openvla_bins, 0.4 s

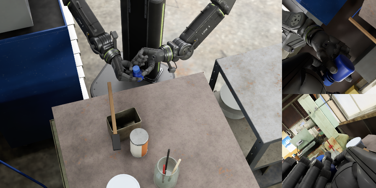R -4 -67 1310, 95 30 0, -25 80 -55, 13, tips 15 22 104, 14 56 105, 5 39 52, -9 37 47, -19 35 42. L -11 -81 1277, -42 66 -62, 90 39 -20, 21, tips 13 -16 104, 13 -63 105, 5 -36 66, -9 -34 56, -18 -33 50. Camera 1349, 1 -56 -83

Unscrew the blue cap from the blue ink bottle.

128 128 128 128 128 128 1 128 128 128 128 128 128 128 128 128 128 128 128 128 128 128 129 124 134 130 142 146 66 128 128 128 128 128 128 128 128 127 128 128 128 128 128 128
